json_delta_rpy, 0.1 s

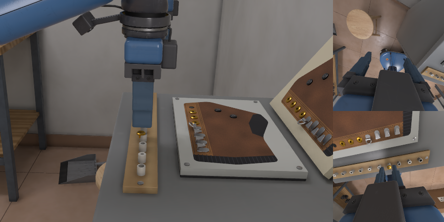R 457 -182 37, 0 0 -100, -23 -97 -1, 22. L 566 203 49, 0 0 -100, 0 -100 0, 94. Base. Camera 350 -703 266, 25 89 -38, 97 -24 5

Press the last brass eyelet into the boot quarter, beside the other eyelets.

{"right": {"position": {"x": -0.3, "y": -0.3, "z": 0.0}}}
